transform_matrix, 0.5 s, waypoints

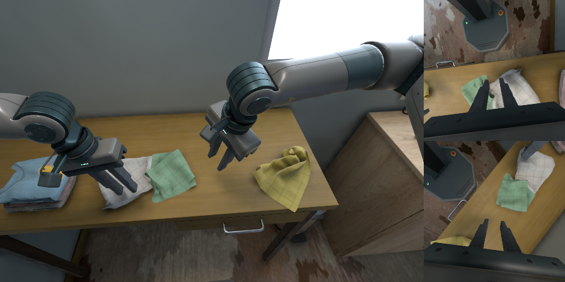R 463 -48 964, 15 19 -97, 83 50 23, 34. L 415 198 930, 0 -21 -98, 0 98 -21, 30. Base. Head -5 49. Camera 133 -6 1423, 65 -5 -75, -8 -100 0
right matrix: -0.529 0.835 0.150 0.463 0.844 0.502 0.188 -0.048 0.081 0.226 -0.971 0.964; gripper: 0.034
left matrix: -1.000 0.005 -0.005 0.415 0.005 0.978 -0.208 0.198 0.004 -0.208 -0.978 0.930; gripper: 0.030
base: 0.000 0.000 0.000
head: -0.081 0.851

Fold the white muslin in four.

right matrix: -0.060 0.993 0.103 0.463 0.990 0.046 0.133 0.010 0.127 0.110 -0.986 0.961; gripper: 0.037
left matrix: -1.000 0.000 -0.010 0.421 0.002 0.964 -0.264 0.230 0.010 -0.264 -0.964 0.936
head: -0.082 0.851
